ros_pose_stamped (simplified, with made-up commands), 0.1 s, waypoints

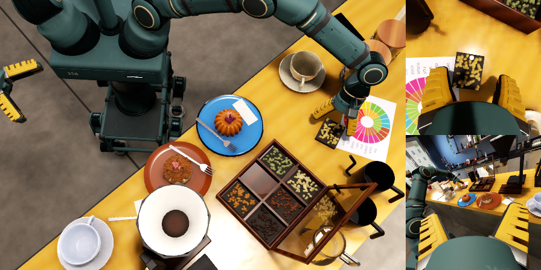R 435 -49 269, 16 97 -19, 96 -20 -21, 87. L 372 719 48, 41 -21 -89, -46 -89 0, 73. Camera 798 357 1002, -36 -1 -93, -6 100 1
right_pose: {position: {x: 0.4355, y: -0.0492, z: 0.2689}, orientation: {x: -0.638, y: -0.434, z: -0.437, w: 0.462}}
right_gripper: {position: 0.0870}
left_pose: {position: {x: 0.3717, y: 0.7188, z: 0.0483}, orientation: {x: 0.943, y: -0.230, z: 0.233, w: 0.055}}
left_gripper: {position: 0.0728}

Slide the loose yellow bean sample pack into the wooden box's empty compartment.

right_pose: {position: {x: 0.4355, y: -0.0488, z: 0.2688}, orientation: {x: -0.638, y: -0.434, z: -0.437, w: 0.462}}
left_pose: {position: {x: 0.3794, y: 0.7197, z: 0.0419}, orientation: {x: 0.942, y: -0.228, z: 0.238, w: 0.059}}
left_gripper: {position: 0.0719}
